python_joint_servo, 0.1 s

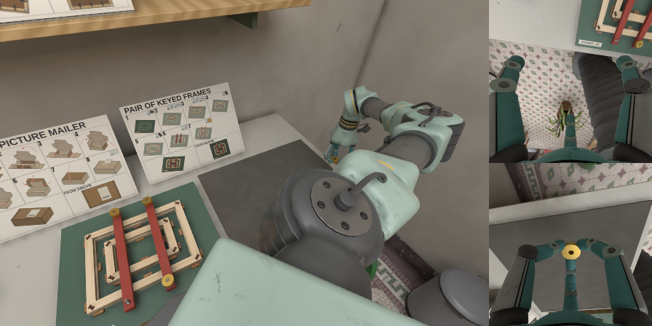R joints 105 121 -117 63 -117 88 -5, 8 -785 99, 0 -1 -100, -23 97 -1, 22, tips 0 -18 146, 17 10 146, -17 10 146. L joints 109 27 -94 107 -108 109 -45, 443 85 346, 0 0 -100, 0 -100 0, 142, tips 0 82 147, 71 -41 147, -71 -41 147. Torso joints 506. Base. Head -65 44. Camera 57 -78 685, 30 -65 -70, -91 -42 0
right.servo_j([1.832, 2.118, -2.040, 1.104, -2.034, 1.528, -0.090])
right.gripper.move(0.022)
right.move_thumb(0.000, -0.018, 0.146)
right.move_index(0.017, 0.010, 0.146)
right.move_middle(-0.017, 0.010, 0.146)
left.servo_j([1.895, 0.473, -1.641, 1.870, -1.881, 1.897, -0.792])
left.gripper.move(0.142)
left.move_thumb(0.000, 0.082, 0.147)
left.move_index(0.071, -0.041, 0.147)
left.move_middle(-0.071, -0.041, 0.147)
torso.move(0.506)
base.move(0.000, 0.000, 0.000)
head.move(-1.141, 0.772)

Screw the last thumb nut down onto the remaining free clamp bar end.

right.servo_j([1.780, 2.138, -1.979, 1.364, -2.102, 1.572, 0.129])
right.gripper.move(0.008)
right.move_thumb(0.000, -0.002, 0.139)
right.move_index(-0.002, -0.001, 0.135)
right.move_middle(0.003, -0.002, 0.134)
left.servo_j([1.893, 0.471, -1.642, 1.869, -1.882, 1.896, -0.792])
